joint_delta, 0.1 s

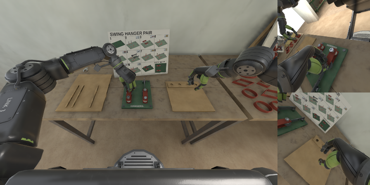R joints 122 77 -113 124 79 -62 36, 435 -288 119, -1 -1 -100, 97 25 -1, 24, tips 15 27 124, 24 66 125, 6 66 125, -10 40 66, -21 39 59. L joints 90 28 -92 75 129 -79 -80, 474 60 52, -2 -4 -100, 54 84 -4, 11, tips 16 -34 124, 24 -59 125, 5 -61 125, -10 -43 56, -22 -42 51. Torso joints 329. Base. Head 0 50. Camera 100 -1 463, 64 0 -77, 0 -100 0

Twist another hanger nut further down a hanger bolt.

R498501499501497502501499t500500500i500500500m501500500r500500500l500500499 L500410496376505339303489t499495499i499502499m500504499r500500500l501501501 T502 B500500500
